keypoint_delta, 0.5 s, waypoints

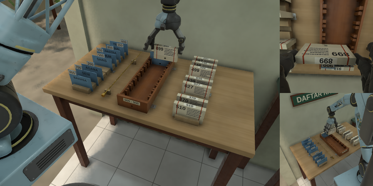R 122 449 884, 0 100 0, -91 0 40, 119, tips 0 -73 177, 30 98 176, 0 69 179, -30 95 176. Base. Camera 613, -1 64 77, 100 2 0

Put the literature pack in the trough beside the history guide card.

R474533563485500507513498495t500508501i500500500m500487501r500501500 B500500500
